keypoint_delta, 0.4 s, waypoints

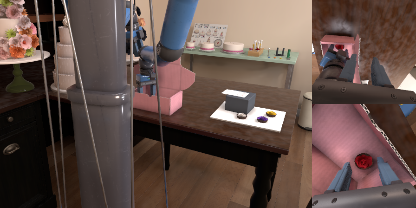R -43 470 1344, 0 100 0, -86 0 -52, 60. L -84 262 1446, 24 96 14, 48 -24 84, 36. Base. Camera 1313, 0 35 94, 100 -1 0

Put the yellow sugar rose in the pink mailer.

R538432477502499500502500500 L500500499 B500500500
